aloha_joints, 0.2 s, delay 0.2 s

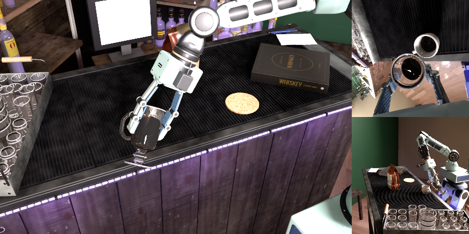R joints -148 -61 -95 106 -40 49 -120, 436 331 97, -11 57 -82, -7 -82 -56, 65. Torso joints 433. Camera -202 554 687, 70 -33 -64, -43 -90 -1
[-2.579, -1.070, -1.666, 1.851, -0.697, 0.855, -2.086, 0.47, 0.433]

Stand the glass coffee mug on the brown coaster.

[-2.594, -1.009, -1.672, 1.863, -0.722, 0.850, -2.052, 0.40, 0.433]
